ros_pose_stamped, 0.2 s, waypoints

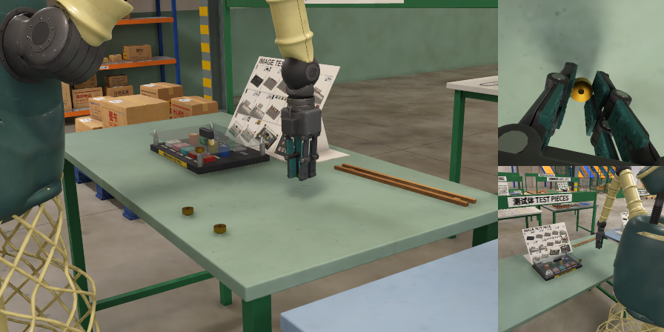R 412 -590 67, 0 0 -100, -30 -95 0, 22. Base. Camera -847 -1113 466, 85 45 -27, 46 -89 -3
pose: {position: {x: 0.4121, y: -0.5903, z: 0.0667}, orientation: {x: 0.988, y: -0.152, z: 0.002, w: 0.001}}
gripper: {position: 0.0216}
base: {forward: 0.0000, left: 0.0000, turn_left: 0.000}

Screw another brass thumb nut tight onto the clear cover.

pose: {position: {x: 0.4226, y: -0.5768, z: 0.0771}, orientation: {x: 0.994, y: -0.114, z: 0.002, w: 0.001}}
gripper: {position: 0.0005}
base: {forward: 0.0001, left: 0.0000, turn_left: 0.000}
